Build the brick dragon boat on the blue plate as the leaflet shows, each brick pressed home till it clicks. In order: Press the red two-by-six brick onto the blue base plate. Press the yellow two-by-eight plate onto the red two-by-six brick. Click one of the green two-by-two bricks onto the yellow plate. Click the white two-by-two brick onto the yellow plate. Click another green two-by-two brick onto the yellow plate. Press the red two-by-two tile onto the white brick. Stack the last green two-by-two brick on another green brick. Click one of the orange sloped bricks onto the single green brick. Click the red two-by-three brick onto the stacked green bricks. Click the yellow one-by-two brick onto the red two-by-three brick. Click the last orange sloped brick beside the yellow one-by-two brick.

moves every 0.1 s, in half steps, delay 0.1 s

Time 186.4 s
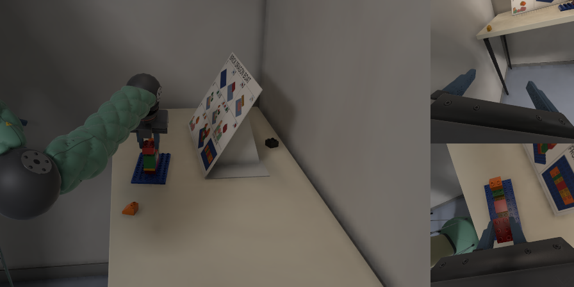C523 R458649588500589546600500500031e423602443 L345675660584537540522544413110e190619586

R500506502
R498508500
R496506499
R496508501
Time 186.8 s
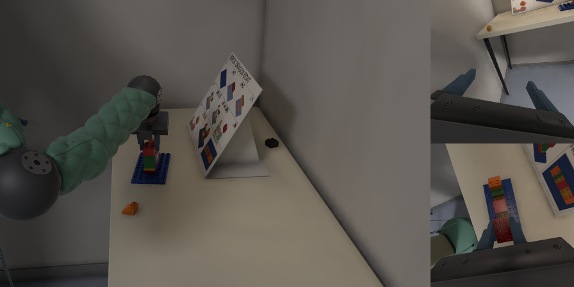C523 R458651588500589546600500500031e423603443 L345675660584537540522544413110e190619586

R498510502
R498510502
R498514502
R498512502
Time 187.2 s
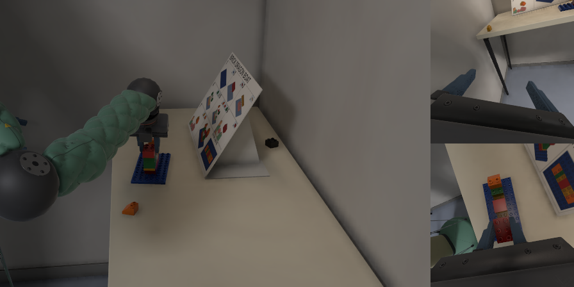C523 R458652588500588547600500500031e422603443 L345675660584537540522544413110e190619586

hold
hold
R498504502500500500510
R498498502500500500519
R498496502
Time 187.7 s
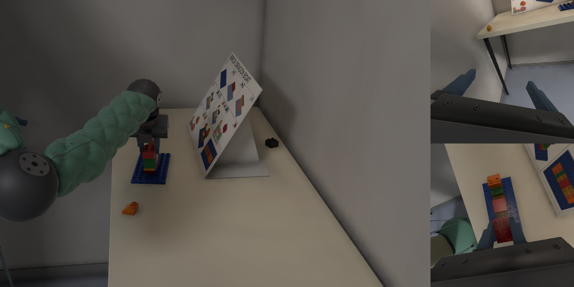C523 R458653588500588547600500500039e422603443 L345675660584537540522544413110e190620586

hold
hold
R496492499
R496470501
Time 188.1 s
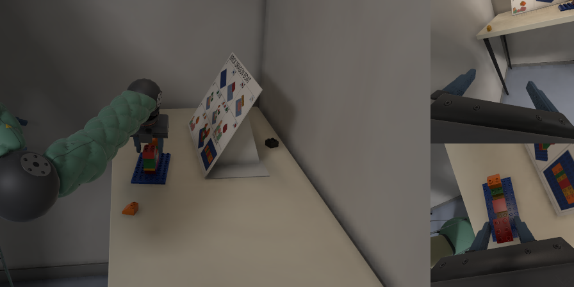C523 R458652588500588547600500500050e422603443 L345675660584537540522544413110e190619586

R496450507
R488448536500498500500
R476460568500496500500
R467480591500496500500
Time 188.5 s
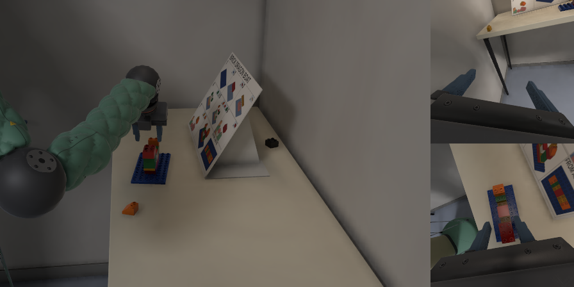C523 R457645591500588547600500500050e425602445 L345675659584537540522544413110e190619586

R465496599500496500500
R462508602500496500500
R464512603502496498500
R463514600502494498500
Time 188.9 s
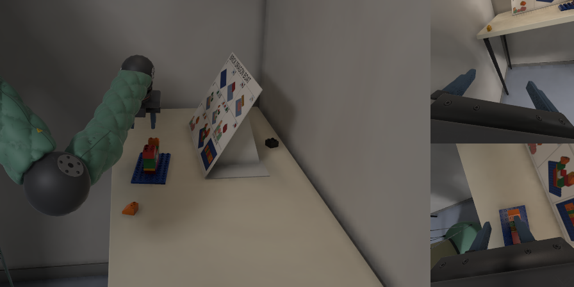C523 R449644614498588547600500504050e430613463 L345675660584537540522544413110e190619586

R463512600
R465512599500496500500
R465512601500496500500
R465510599502496500500
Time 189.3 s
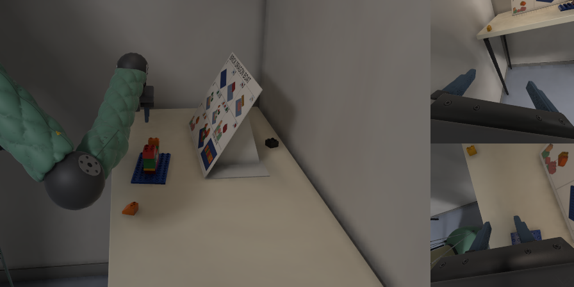C523 R442647635496588547600500507050e432622484 L345675660584537540522544413110e190619586

R463512600502496498500
R465512601502496498500
R465512601500496500500
R464512603502496500500
